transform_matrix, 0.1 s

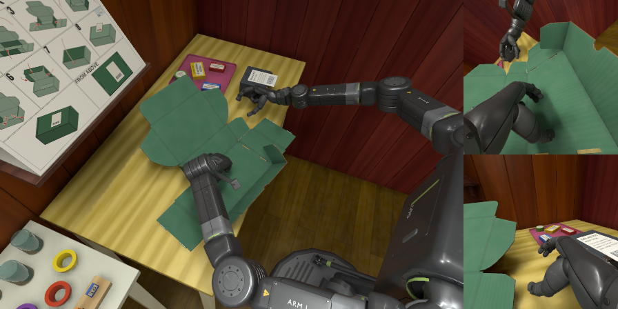R 677 -305 51, 46 60 -65, 88 -37 28, 65, tips 15 7 124, 23 86 125, 6 87 125, -10 40 66, -21 39 60. L 569 8 17, 4 0 -100, -15 99 -1, 68, tips 16 -3 124, 23 -87 125, 6 -86 125, -9 -41 64, -21 -39 58. Base. Camera 276 413 852, 31 -50 -81, -82 -57 4
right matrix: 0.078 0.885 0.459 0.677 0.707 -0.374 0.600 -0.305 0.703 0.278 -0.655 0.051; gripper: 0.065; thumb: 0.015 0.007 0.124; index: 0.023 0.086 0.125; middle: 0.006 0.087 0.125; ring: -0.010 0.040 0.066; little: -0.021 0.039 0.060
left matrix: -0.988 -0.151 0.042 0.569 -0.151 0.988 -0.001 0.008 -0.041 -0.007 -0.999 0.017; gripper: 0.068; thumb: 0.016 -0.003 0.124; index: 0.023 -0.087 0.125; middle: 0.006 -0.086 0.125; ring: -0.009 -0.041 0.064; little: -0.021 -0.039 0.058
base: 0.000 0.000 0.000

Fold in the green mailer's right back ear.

right matrix: 0.079 0.885 0.458 0.677 0.707 -0.374 0.600 -0.304 0.703 0.277 -0.656 0.049; middle: 0.006 0.086 0.125
left matrix: -0.988 -0.148 0.040 0.566 -0.149 0.989 -0.012 0.011 -0.038 -0.017 -0.999 0.002; gripper: 0.053; thumb: 0.016 -0.009 0.124; index: 0.024 -0.086 0.125; ring: -0.010 -0.041 0.063; little: -0.021 -0.039 0.057
